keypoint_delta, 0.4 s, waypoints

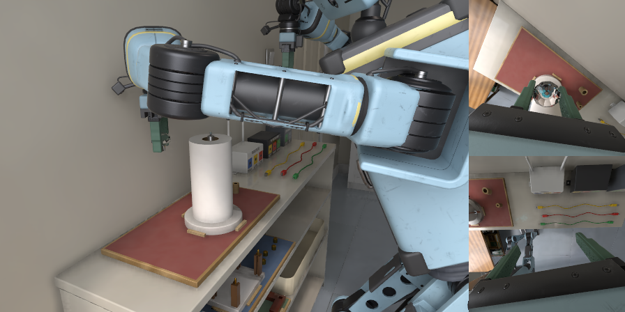R 178 81 1185, 0 100 0, 27 0 96, 110. L -177 218 788, -1 100 0, 8 0 100, 45. Base. Camera 446, 0 30 95, 100 1 0

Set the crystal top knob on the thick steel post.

R500500499500501501500500501 L556453508469499483535499517 B500500500
